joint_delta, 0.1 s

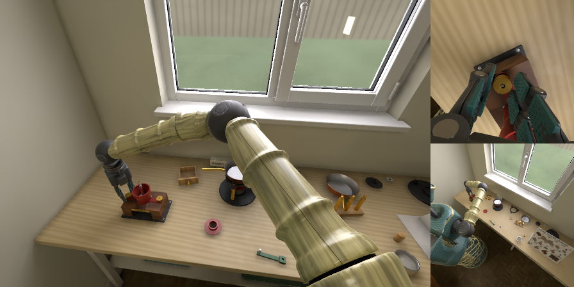R joints 98 -6 62 71 109 68 40, 759 263 102, -2 -3 -100, 51 -86 2, 31. Torso joints 768. Base. Camera 137 -16 782, 79 -15 -59, -18 -98 0

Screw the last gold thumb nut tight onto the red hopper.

R513502509504507511500501 B500500500
